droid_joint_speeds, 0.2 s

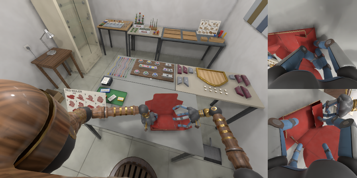R joints 58 38 -78 71 89 -86 -45, 626 -187 154, -16 77 -61, 69 53 49, 130, tips 0 -75 179, 74 0 179, 0 75 179, -75 0 179. L joints 55 40 -115 101 37 -64 26, 530 18 64, 14 -30 -94, -80 53 -29, 53, tips 0 19 179, -26 0 113, 3 -53 177, -27 0 179. Torso joints 609. Base. Camera 108 27 1030, 60 23 -77, 36 -93 0

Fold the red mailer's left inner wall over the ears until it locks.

[-0.06, 0.01, 0.05, -0.02, -0.01, 0.01, 0.02, 0.33, 0.000, 0.000, 0.000, 0.000, 0.000, 0.000, 0.000, 0.000, 0.000, 0.000, 0.000, 0.000, 0.05, 0.00, -0.01, 0.01, 0.01, 0.07, -0.04, 0.74, 0.000, 0.000, 0.000, 0.000, 0.000, 0.000, 0.000, 0.000, 0.000, 0.000, 0.000, 0.000, 0.000, 0.008, -0.005, 0.00]
